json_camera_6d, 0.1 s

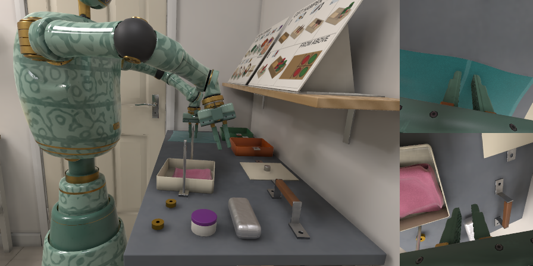R 75 37 766, 24 97 -3, 97 -24 1, 19. L -36 13 1305, -4 98 22, -100 -5 2, 19. Base. Camera 335, 4 -97 -22
{"right": {"position": [0.075, 0.037, 0.766], "rotation": [0.000, 0.031, 1.000, 0.970, -0.243, 0.007], "gripper": 0.019}, "left": {"position": [-0.036, 0.013, 1.305], "rotation": [-0.031, 0.216, -0.976, -0.999, -0.050, 0.021], "gripper": 0.019}, "base": [0.000, 0.000, 0.000]}

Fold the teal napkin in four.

{"right": {"position": [0.075, 0.037, 0.766], "rotation": [0.000, 0.031, 1.000, 0.970, -0.243, 0.007], "gripper": 0.019}, "left": {"position": [-0.036, 0.018, 1.307], "rotation": [-0.031, 0.220, -0.975, -0.999, -0.045, 0.022], "gripper": 0.019}, "base": [0.000, 0.000, 0.000]}
